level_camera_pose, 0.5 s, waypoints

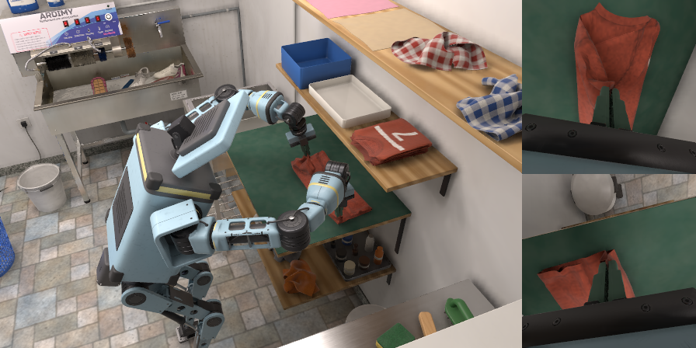R 233 1157 1154, 10 99 3, -94 10 -33, 2. L 135 1084 1445, 26 96 9, 94 -28 19, 2. Base. Camera 2092, -3 64 77, 100 5 0
R558789539510599503406510467002 L534771611526596509594472519002 B500500500

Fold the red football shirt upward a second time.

R562791540512599503406512467000 L547777616532594510595467500000
